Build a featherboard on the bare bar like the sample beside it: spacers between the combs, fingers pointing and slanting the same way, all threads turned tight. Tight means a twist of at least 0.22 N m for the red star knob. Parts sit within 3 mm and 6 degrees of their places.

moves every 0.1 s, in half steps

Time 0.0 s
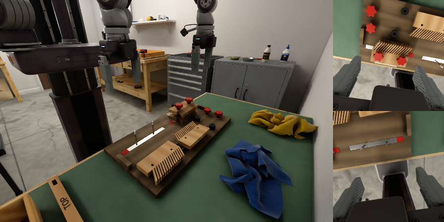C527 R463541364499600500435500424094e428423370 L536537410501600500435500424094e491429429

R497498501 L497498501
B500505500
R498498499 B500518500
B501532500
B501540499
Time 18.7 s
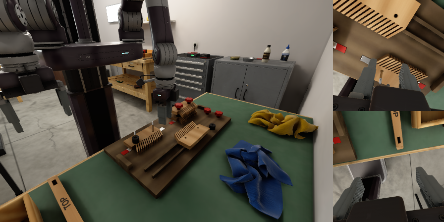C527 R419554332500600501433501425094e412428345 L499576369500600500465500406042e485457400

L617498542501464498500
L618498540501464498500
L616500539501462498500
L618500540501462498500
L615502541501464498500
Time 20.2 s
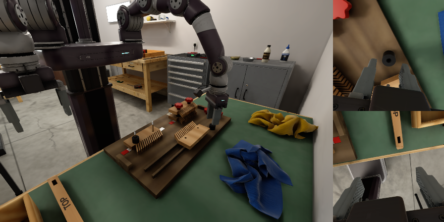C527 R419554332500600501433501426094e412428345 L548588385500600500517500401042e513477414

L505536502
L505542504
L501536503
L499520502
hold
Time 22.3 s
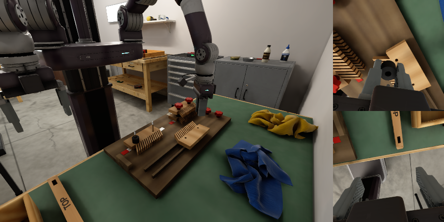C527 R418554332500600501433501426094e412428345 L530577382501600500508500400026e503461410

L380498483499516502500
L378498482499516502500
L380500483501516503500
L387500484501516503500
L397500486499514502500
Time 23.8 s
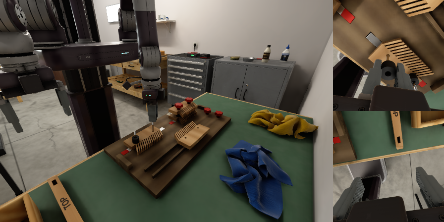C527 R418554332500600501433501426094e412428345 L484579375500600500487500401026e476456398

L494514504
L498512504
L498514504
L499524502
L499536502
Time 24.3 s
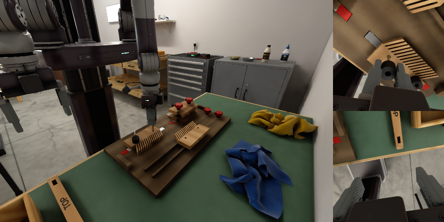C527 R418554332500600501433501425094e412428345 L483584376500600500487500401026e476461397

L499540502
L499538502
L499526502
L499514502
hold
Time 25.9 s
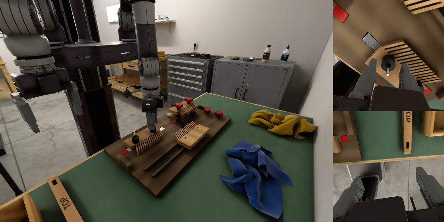C527 R427556335500600500444500417094e418429347 L484584376500600500487500401042e477463396

R607518544500454500500 L536434518500500500510
R619520547500448500500 L567460532
R625522550500446500500 L594482545502502501500
R625522550499446497500 L607494550
R625522550499446497500 L611498550500502500500
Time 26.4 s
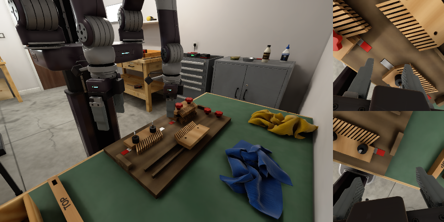C527 R459562347499600500489500401094e441437357 L505577385499600500486500401052e489454406

R622522551501446498500 L610498552501504498500
R622522551501446498500 L612498553
R621522548502448496500 L612500553501502498500
R621522548502446496500 L613500551501502498500
R621522548501446498500 L611500550501502498500
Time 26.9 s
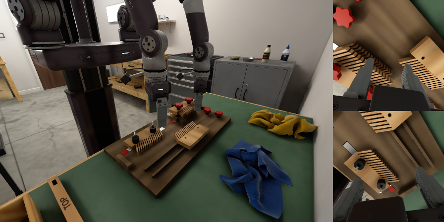C527 R488568358499600500533500406094e458449369 L533577397499600500484500401052e508458419

R622522546501446498500 L613500551501502498500
R620522546501446498500 L613498551501502498500
R606532542502452496500 L600510545501502498500
R585548534502462496500 L578530537501502498500
R555556523500474496500 L550544525
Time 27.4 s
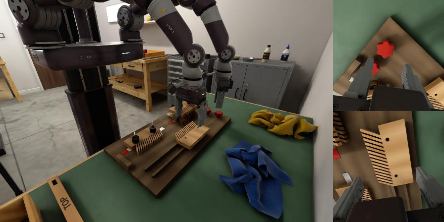C527 R520579370499600500573501431094e469471378 L562581410499600500482500402052e521468430

R525552509 L522544510
R504534500 L504530502
R496514498501500498500 L498512499
hold
hold
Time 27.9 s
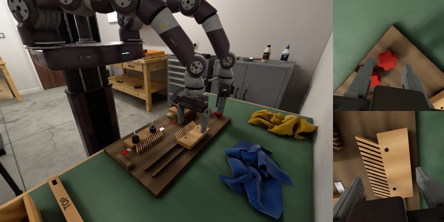C527 R521585371500600500575500433094e471480379 L564587411500600500482500402052e523476431

hold
R498512499
R499524497 L496498500
R497530497
R496532498
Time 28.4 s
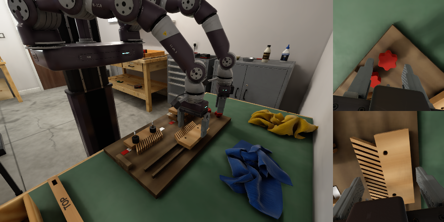C527 R521591370500600500575500433094e471485379 L563587411500600500482500402052e523476430

R497532501
R497526501
R497516501
hold
hold
R496496498500500500460
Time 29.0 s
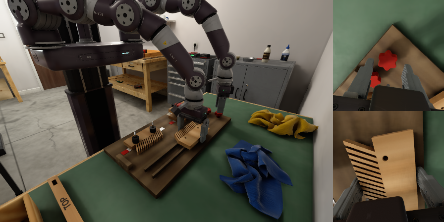C527 R522596370500600500574500433094e471491379 L563587411500600500482500402052e523476430

R496496498500500500460
R498498499500500500460
R497498501
hold
R496498500501500498460
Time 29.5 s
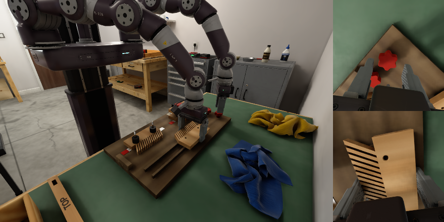C527 R521596370500600500575500433087e471491379 L563587411500600500482500402052e523476430

R498498499501500498490
R498498499500500500490
R497498501500500500490
hold
hold
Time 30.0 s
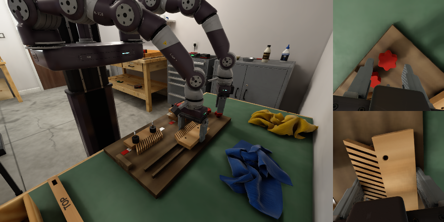C527 R521596370500600500575500433087e471491379 L563587411500600500482500402052e523476430

hold
hold
R496478498
R496454498
R492428499500510500500
R483420499500526500500
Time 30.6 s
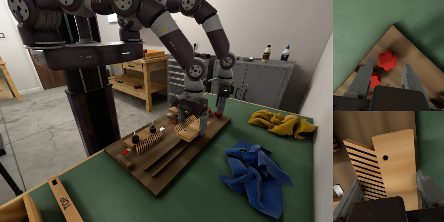C527 R521588370500600500573500431087e471482379 L564587411500600500482500402052e523476430

R470440499500554500500
R454470499502580501500
R449490497502592501500
R449496497502594501500
R451498497502594501500
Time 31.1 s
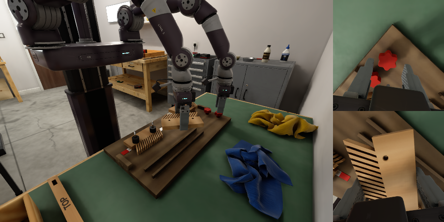C527 R509580370501600500501500400087e467467378 L563587411500600500482500402052e523476430

R449498497502596501500
R449498497502594501500
R449498497500594500500
R450498499499594502500
R450498499502594501500
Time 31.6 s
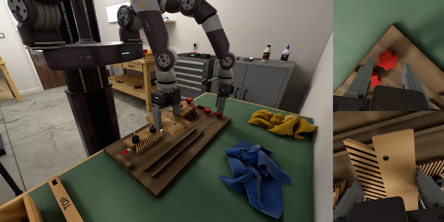C527 R496580369500600500423500437087e464461376 L563587411500600500482500402052e523476430

R449498497502594501500
R449498497502594501500
R449498497500594500500
R451498497500594500500
R451498497502596501500
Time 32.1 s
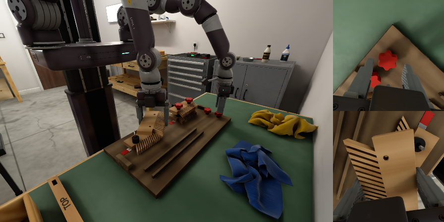C527 R483580368500600500402500520087e461456374 L563587411500600500482500402052e523476430

R451498497502592501500
R460498497500576500500
R470498499500556500500
R482498501500530500500
hold
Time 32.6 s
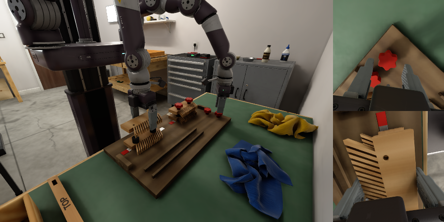C527 R475580368500600500426500567087e459454373 L563587411500600500482500402052e523476430

hold
R498498499
hold
R498502499
R500508500
R500512500
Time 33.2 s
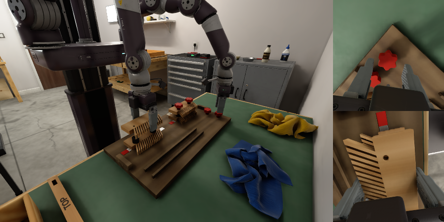C527 R476581368500600500425500567087e459455372 L563587411500600500482500402052e523476430

R497512501
R496510500
R497512501 L498500499
R498522499 L501512503500492500500
R498530499 L505526504500482500500
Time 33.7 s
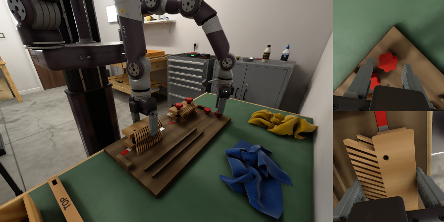C527 R476585368500600500425500567087e461460372 L564588411500600500484500401052e524477431

R498524499 L503540503
R497512501 L499542502
R497504501 L497526501
hold
L496498500
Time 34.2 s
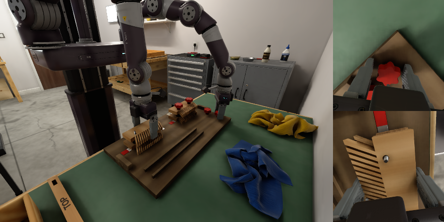C527 R476589368500600500425500567087e462463372 L565596412500600500490500401052e524485431

L496498500500498500460
L497498501500498500460
R498498499 L497496501500500500463
hold
hold
L498498499
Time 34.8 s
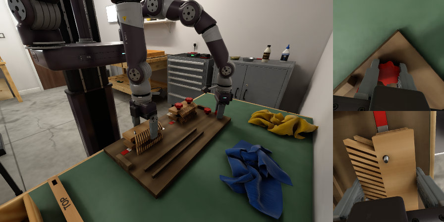C527 R476589368500600500425500567087e462463372 L564596412500600500490500400034e524485431

hold
hold
hold
R498498499500500500510
hold
hold
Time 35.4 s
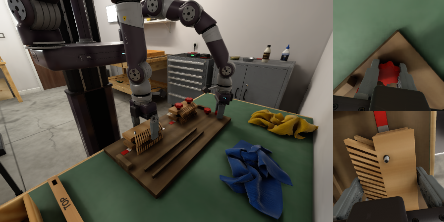C527 R476589368500600500425500567094e462463372 L564596412500600500490500400034e524485431

R497500501
R497488501 L497486501
R496464500 L497466501501500498500
R496436500 L496440500
R496412500 L491416496500498500500
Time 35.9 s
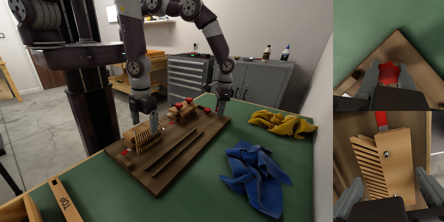C527 R476582368500600500425500567094e459457372 L564590412501600500490500400034e524478431

R498396499 L473416488500488500500
R496390498 L444438473502476501500
R481402489500488500500 L418464458502464501500
R459424475500470500500 L399484448500454500500
R431450458499448502500 L389494441499448502500
